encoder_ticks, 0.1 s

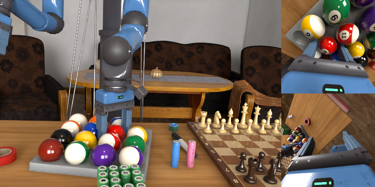R joints -14 -3 116 9 -85 -157, 488 -82 217, 42 26 -87, -7 -95 -31, 94. L joints 20 6 78 0 -84 -134, 445 348 37, 0 0 -100, 91 -41 0, 67. Torso joints 802. Base. Camera 1005 691 316, -87 -42 -24, -45 89 5
1894,2009,3371,2149,1086,260,94,2273,2119,2936,2046,1090,526,67,802,0,0,2048

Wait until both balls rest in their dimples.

1894,2009,3371,2149,1086,260,94,2273,2119,2936,2046,1090,526,67,802,0,0,2048
